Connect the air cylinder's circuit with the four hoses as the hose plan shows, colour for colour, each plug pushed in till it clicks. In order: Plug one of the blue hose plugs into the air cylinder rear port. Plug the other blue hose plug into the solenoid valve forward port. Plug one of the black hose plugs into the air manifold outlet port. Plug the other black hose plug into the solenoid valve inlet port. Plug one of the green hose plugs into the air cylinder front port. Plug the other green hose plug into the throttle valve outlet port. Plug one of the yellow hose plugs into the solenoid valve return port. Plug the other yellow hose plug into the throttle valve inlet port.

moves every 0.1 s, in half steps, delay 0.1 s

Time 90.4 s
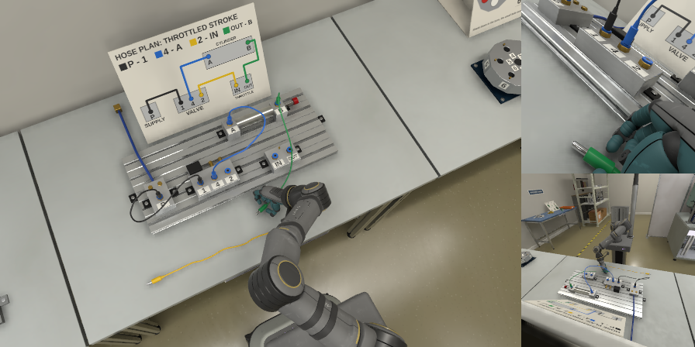C568 R512799346478595478431500572010t514523590i514555592m505537562e514713280

Rt500502500i500495500
Rt500502500i500495500
Rt500502500i500495500
Rt500503500i500495500
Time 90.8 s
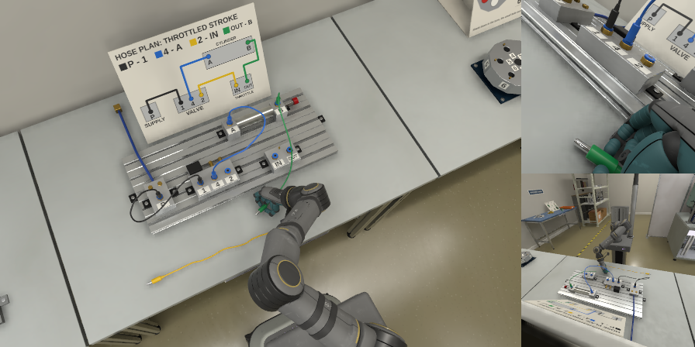C568 R512800346478595478431500572005t514526590i515550592m505537562e514714281

Rt501503498i501496497
Rt502513493i503487491m500500498
Rt503522486i505480484m500500497
Rt503523484i505480483
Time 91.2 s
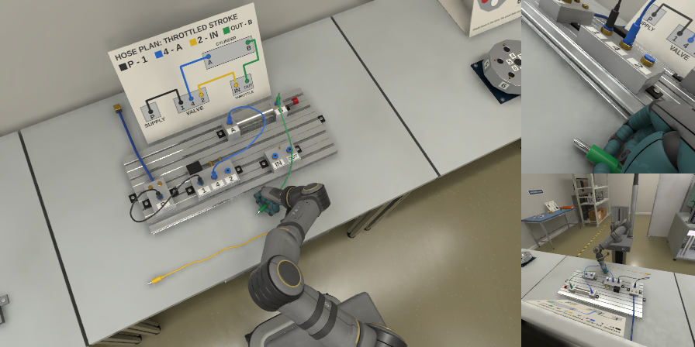C568 R512800346478595478431500572002t515528590i516547591m505537561e514714281

R502496501502502501500t503523486i505480485m500500497
R501484502506502495500t503520489i504481488
R503468505510502488500t503518490i504483489m500500497
R502458509514504479500t503517490i504483489e484480454
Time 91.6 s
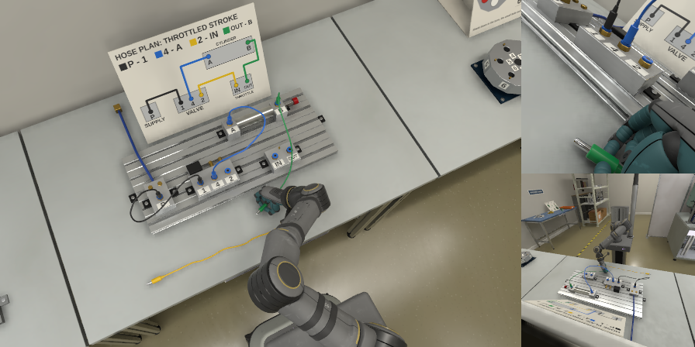C568 R512799346479596480432500573001t515529590i516547591m505537558e514713280

R504454514519506470500t502516491i503484490m500500497e479484442
R507456521523506465500t502515491e477490437
R509456526525506464500i503485490m500500498e479496442
R510458532527506464500t502515492m500501498e481504449
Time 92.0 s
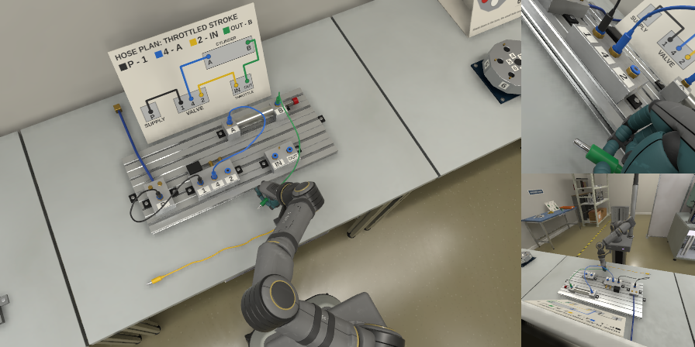C568 R513791349496600492434503575001t515528590i516547592m505537555e511710271

R512458537527506464500t502514492e482510455
R514460539527506464500i503486490e483516464
R517462542525506464500e483524472
R518466547526506462500
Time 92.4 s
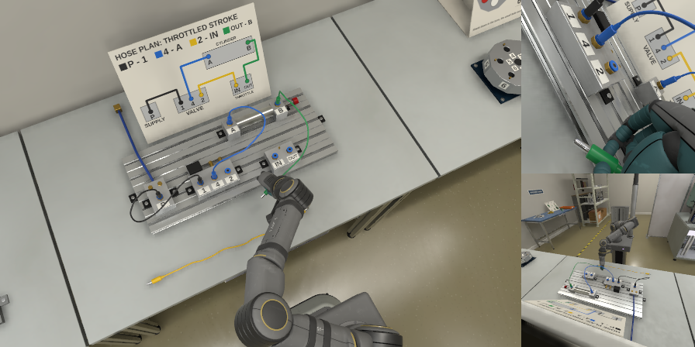C568 R516784356517598507438505578002t515528590i515547591m505538553e507711263

R519468549528506462500
R519472549527506464500
R521474550527506464500
R520476552527506464500
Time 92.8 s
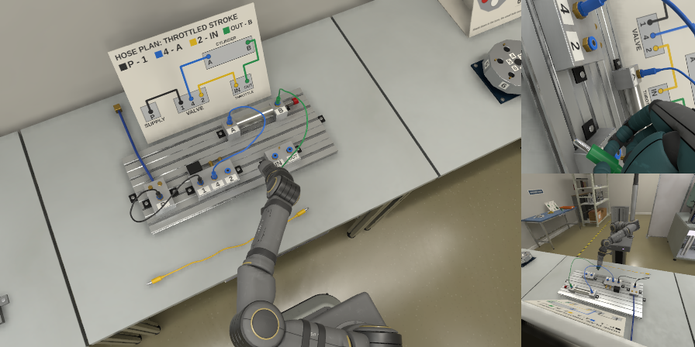C568 R520778365539590521442506581002t515528589i515547591m505538553e505717260

R520478552527506464500
R521482550527506464500
R523486548528506462500t501514493i503486491
R523490548526506462500
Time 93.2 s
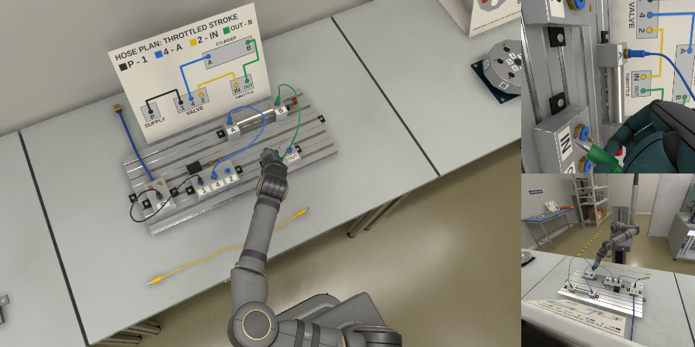C568 R525774374558575532446505584002t515528589i515547591m505538553e503726261

R522494546525506464500
R521498542527506464500t502514493
R520502537527506464500
R522506533527506464500
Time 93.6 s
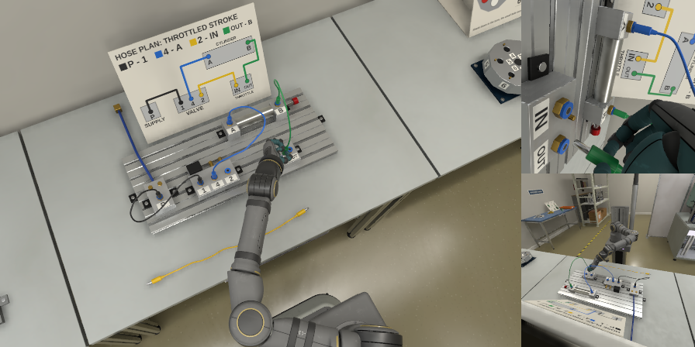C568 R529773382574554540451504587002t514528590i516547591m505538553e502740263

R520510531525506464500
R518514524521504471500e528584512
R516516517517502478500e522558509
R512512510
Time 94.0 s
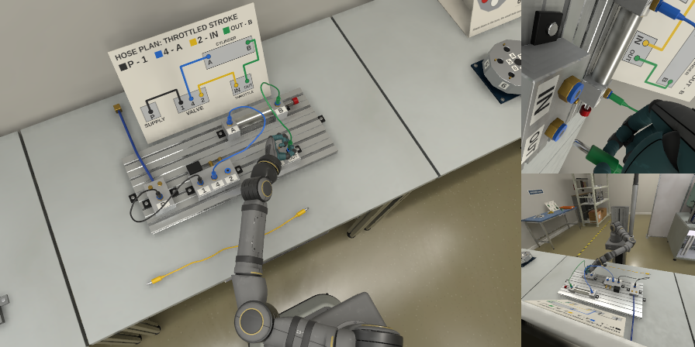C568 R532774387584532543454501589002t514528590i516547591m505538553e507757265

hold
R503502503501500498500
hold
hold
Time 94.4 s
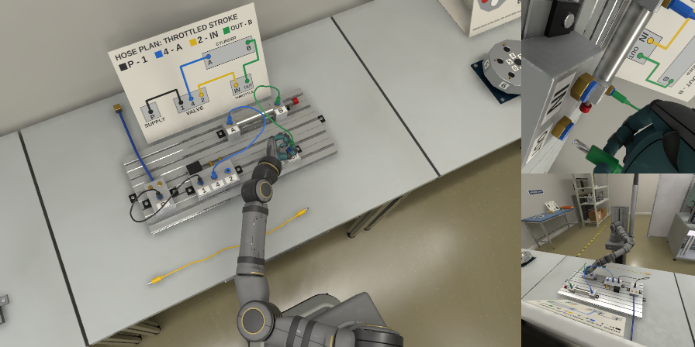C568 R533775388585527544454500589002t514528590i516547591m505538553e508761266

R502498501
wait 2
R500502500
R498506501
R496510501
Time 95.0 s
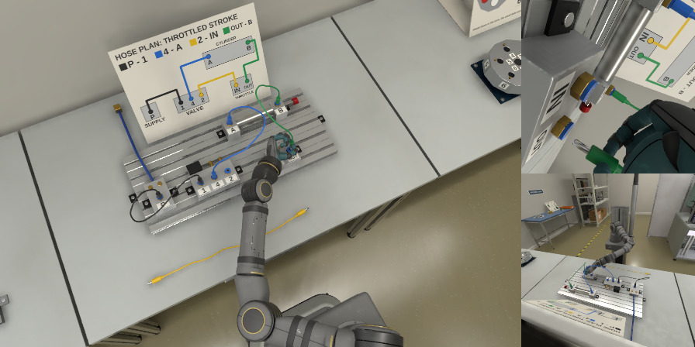C568 R533775388586527544454500589002t514528590i516547591m505538553e508761266

R496510501e500500500
R498510499e496492499
R500510500
R502510501
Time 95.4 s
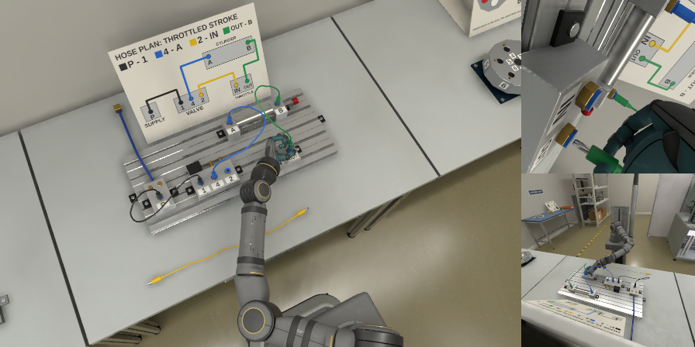C568 R533776388586527544454500589002t514528590i516547591m505538553e508761266

R501508502
R502500501
hold
hold
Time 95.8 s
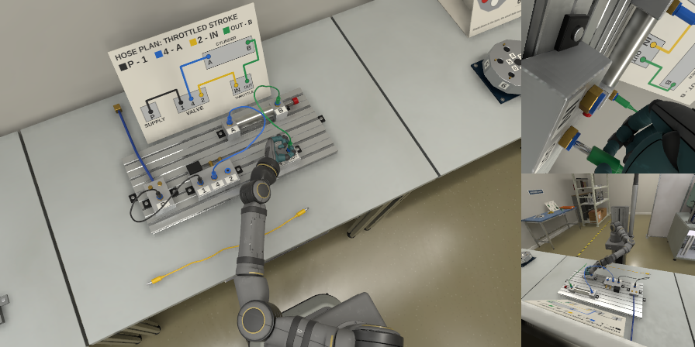C568 R532777388586527544454500589002t514528590i516547591m505538553e508761266

hold
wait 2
R501498502
R501496502
R501494502
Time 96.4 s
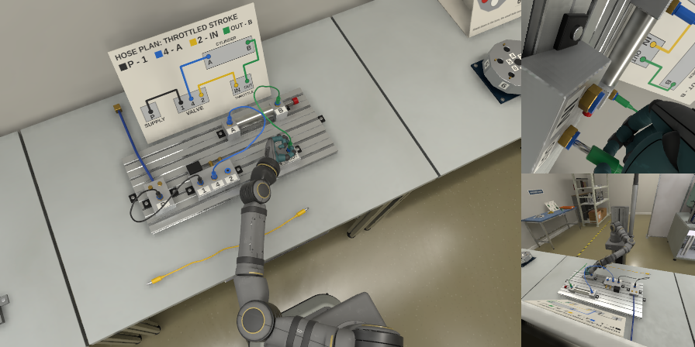C568 R532777388586527544454500589002t514528590i516547591m505538553e508761266

hold
hold
hold
R502500501
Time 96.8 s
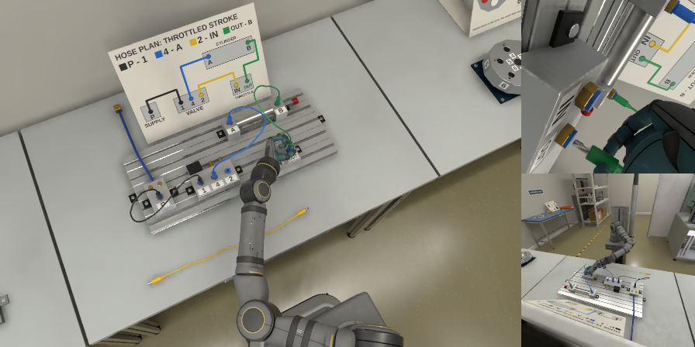C568 R533776388586527544454500589002t514528590i516547591m505538553e508760266

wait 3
R502500501
hold
hold
R503500503
hold
R503502505
R501504504
R501506502
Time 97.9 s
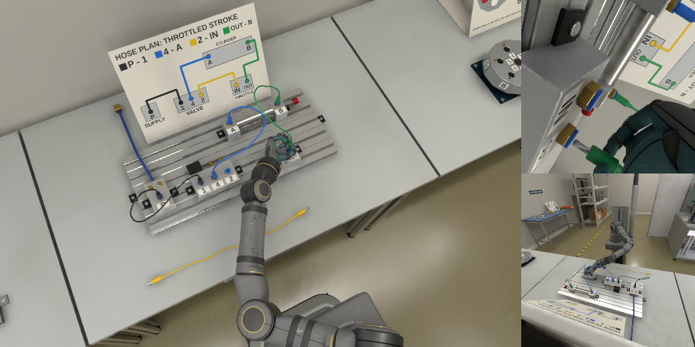C568 R533776388586527544454500589002t514528590i516547591m505538553e508760266

R502508501
R502508501
hold
hold
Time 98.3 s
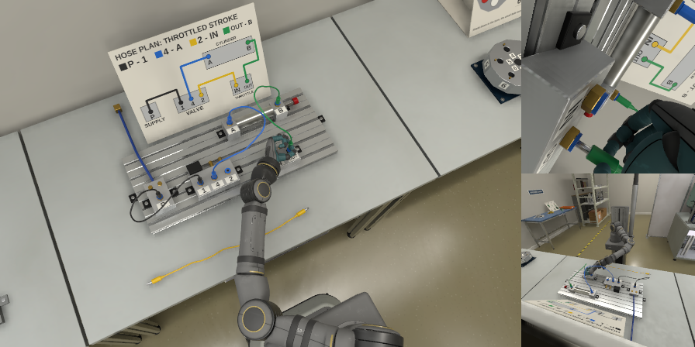C568 R533778388586527544454500589002t514528590i516547591m505538553e508761266

Rt504514493i503487492
hold
hold
R502504499t504521488i504481486
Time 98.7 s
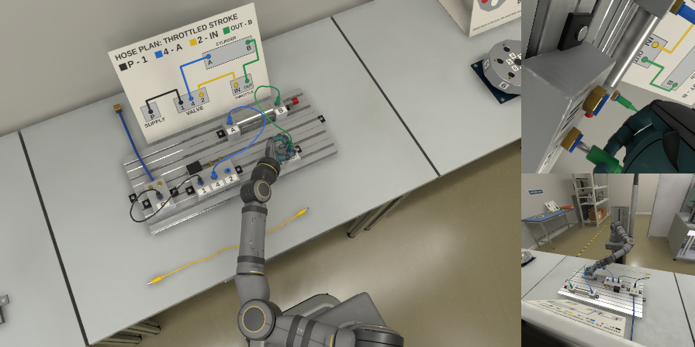C568 R533778388586527544454500589002t515528590i515547591m505538553e509761267

R503506497t504524485i505479483
R503510497t505525484i506478482
R503516497i506477482
R505520497
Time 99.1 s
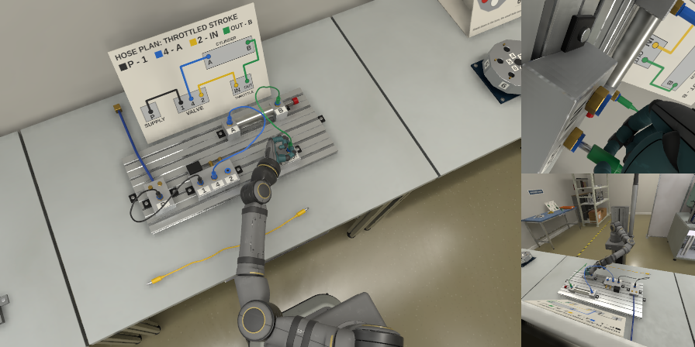C568 R533778388585527544454500589001t515529590i515547591m505538553e508761266

R505522497
R505524497
R506528495e501508496
R506532495t504523483i506476480e501506496
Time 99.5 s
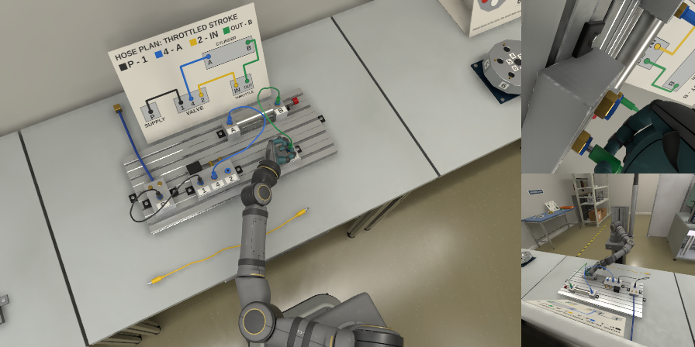C568 R533780387585527545454499589000t514530590i515548592m505538553e509763266

R507532496e501504496
R506524495e501504496
hold
R506516495
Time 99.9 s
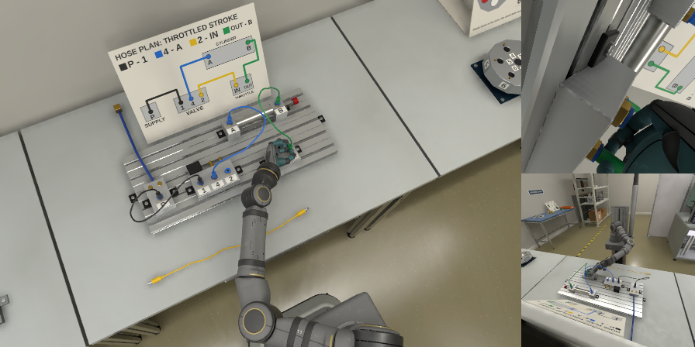C568 R533783387585527544454499589000t513531589i515549593m505538553e509763265

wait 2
R504508499
R502504501500500500500t505517489i505479485
R502504501t501506497i501491496
R502504501t499500500i500500501
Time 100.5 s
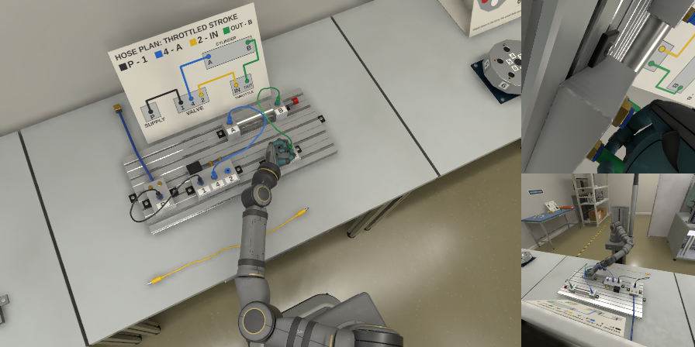C568 R533782387585528544454499589000t513531589i515549593m505538553e509763265

Rt500499500i500501500
Rt500498500i500501500
Rt501498500i500501499
Rt501494500i500505498m500500501
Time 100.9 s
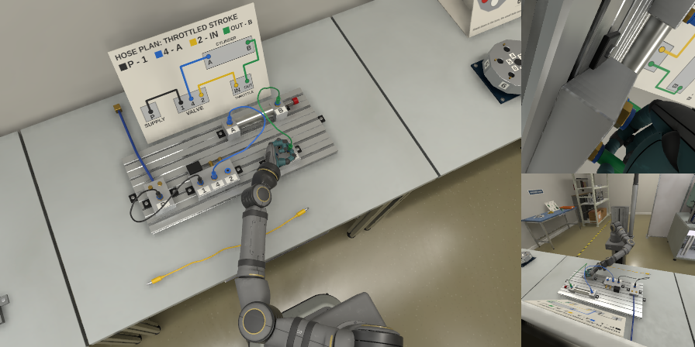C568 R533783387585527544454499589003t512529589i515552594m505538553e509763265

Rt501491501i499508498m500499505
Rt501494501i499507498m500500505
Rt501497501i500503499m500500505
R500500500i500499500m500500505
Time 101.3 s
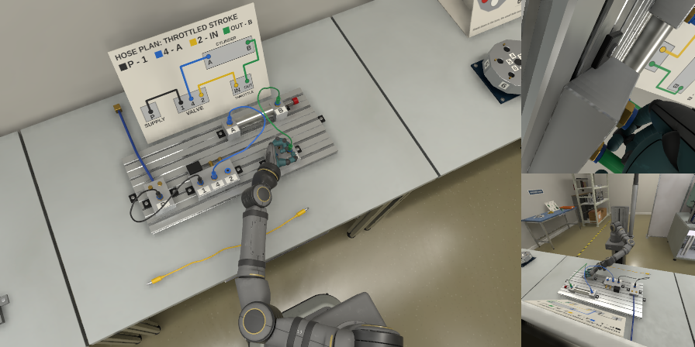C568 R533783387585527544454499589014t513522590i514559592m505537557e509763265

R495498496
R486498492
R475496486m500500501
R468496480e493494481
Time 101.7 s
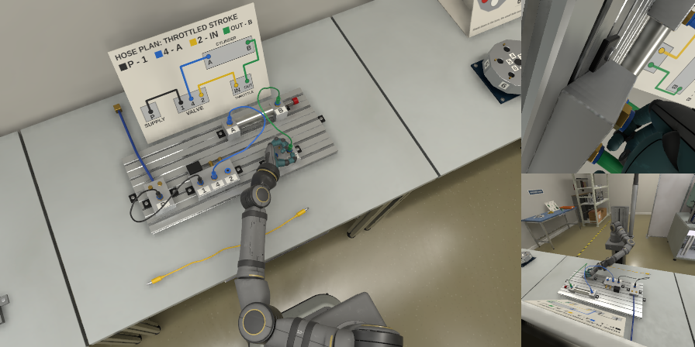C568 R532783386585527545454499589014t514521590i514558592m505537562e509763264

R463490456e485486458
R462482431
R464470417499500504500
R470462416496500507500
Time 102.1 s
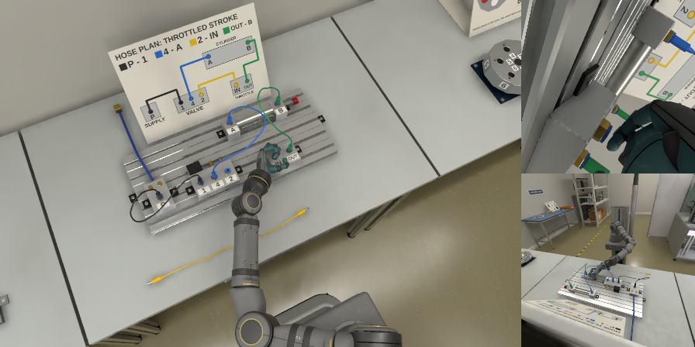C568 R526781380585527545454499589014t514521590i514558592m505537562e507762258

R485468431489498518500
R500480444482498526500
R516492453478496533500
R523500455477496535500
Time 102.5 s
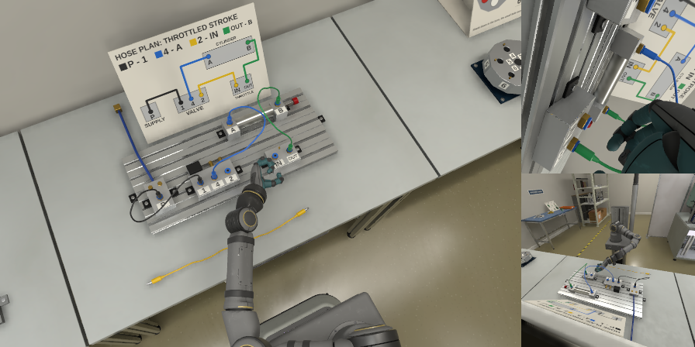C568 R522776367582537544453499588014t514521590i514558592m505537562e503752245

R532506453477496537500
R539512453477496537500
R542518454477496537500
R546524455475496535500e597274582
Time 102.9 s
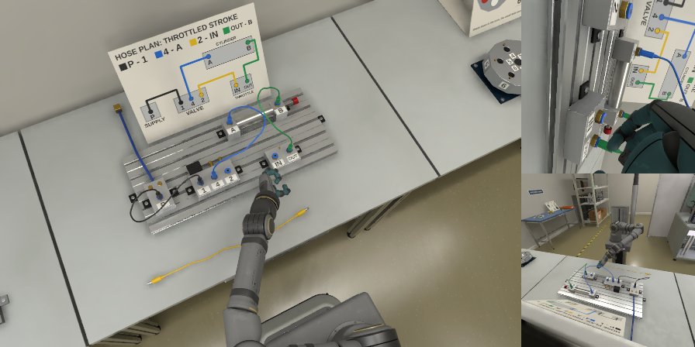C568 R526778358570559540450500587014t514521590i514558592m505537562e502725243

R544526456475496535500e638296605
R539526459477494537500
R535524464479494538500
R534524470479494538500
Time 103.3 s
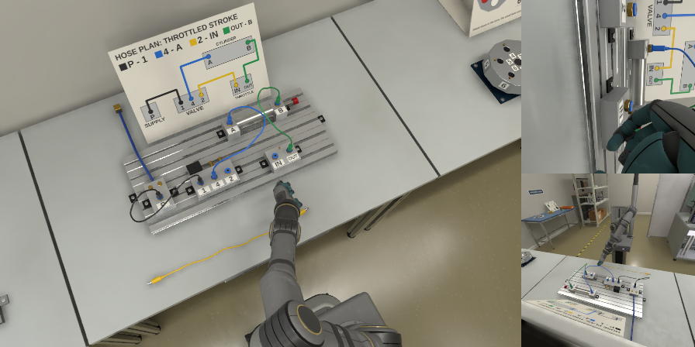C568 R534784350555577532448502585014t514521590i514558592m505537562e522689259

R528522477482496534500
R521524483483496530500e599476554
R518524487482496526500e595488553
R515528490483496522500e597496555
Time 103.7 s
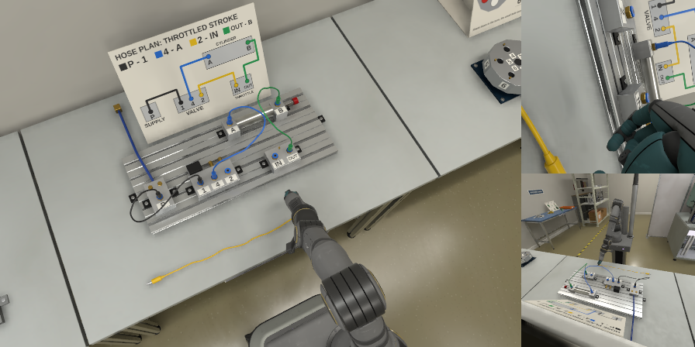C568 R538789344537590524445501583014t514521590i514558592m505537562e544679272

R512528493488498519500e597506553
R507522498492500514500e578510541
R504510501495500509500e550508523
Re522504511
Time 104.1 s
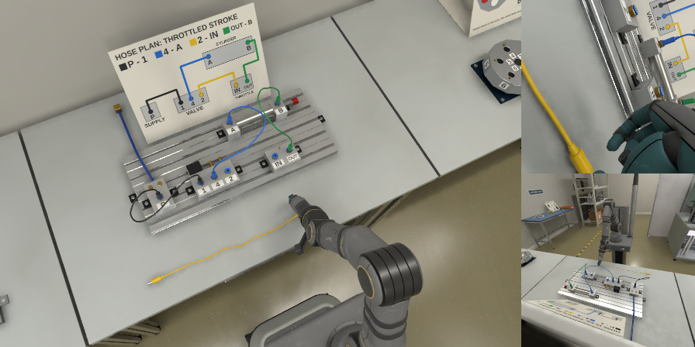C568 R540793343526595518443500582014t514521590i514558592m505537562e559679280

hold
R500502500499500502500
hold
hold
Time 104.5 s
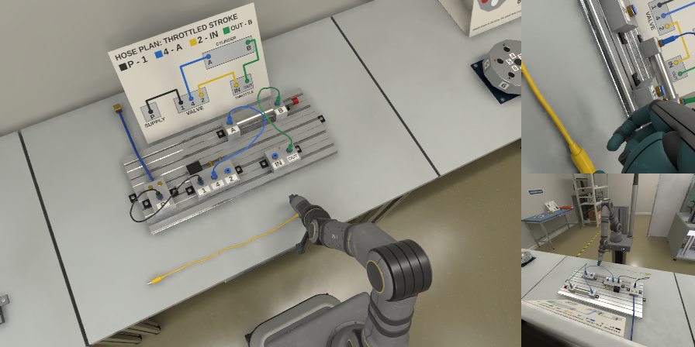C568 R540794343524595517443500582014t514521590i514558592m505537562e562679281

hold
R499508502500502500500
R498518499500504500500
R496526499
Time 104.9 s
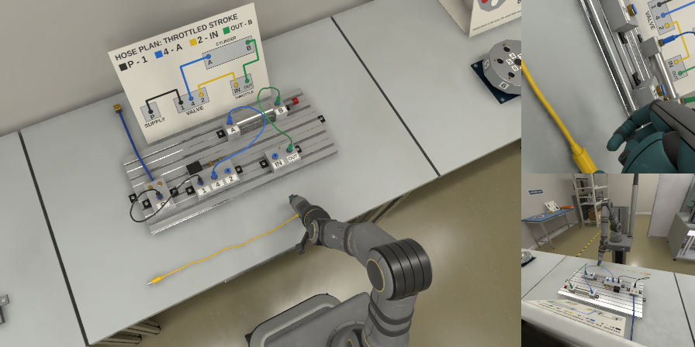C568 R540795343524596517444500583014t514521590i514558592m505537562e562680282

R497528497t501502500i501497500e503518526
R498522499t501505500i501495500e508516523
R500516500i501495500e511512518
Ri500495500
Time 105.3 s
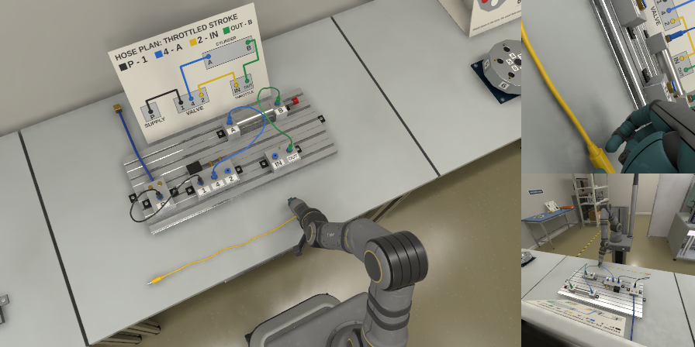C568 R539799343524596517444500583009t514524590i515555592m505537562e562682286

Ri500495500
R499500502t500501500i500495500
Rt500502500i501495500
Rt500498500i500499499
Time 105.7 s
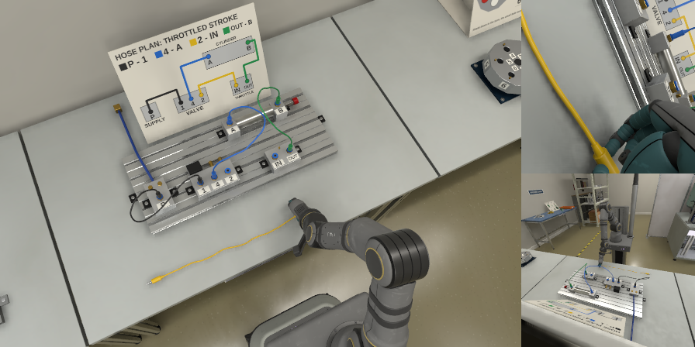C568 R539800343524596517445500583004t515526591i515549592m505537562e563683287

Rt501508495i502491494m500500499
Rt502518489i504483487m500500497
Rt503525484i505479483
Rt503521487i505481485m500500497
